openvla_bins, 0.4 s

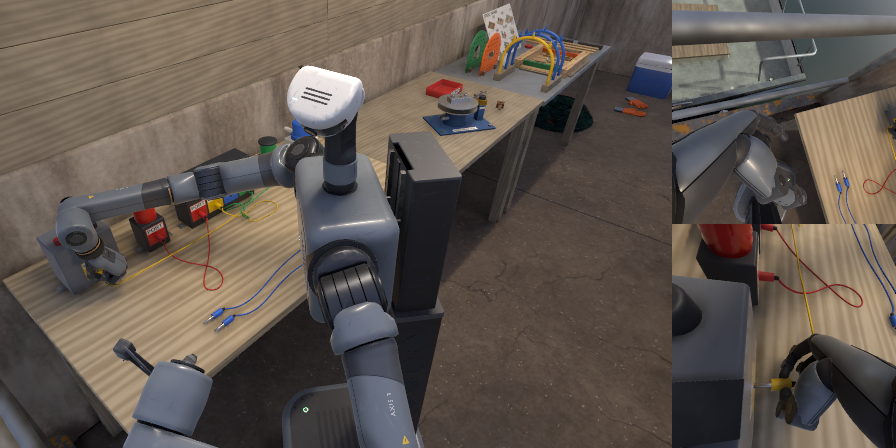R -631 149 1208, -53 66 54, 81 21 54, 2, tips 14 32 108, 25 56 110, 6 45 63, -14 43 56. L -261 264 731, -1 -11 99, 50 -86 -9, 48, tips 17 -2 124, 28 -90 125, 6 -44 75, -13 -40 66. Base. Camera 898, 0 -79 -61

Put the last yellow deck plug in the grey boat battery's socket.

128 127 128 128 128 128 0 128 128 128 128 128 128 128 128 128 128 128 128 128 128 128 128 128 128 129 128 128 128 128 128 128 128 128 128 128 128 128 128 128 128
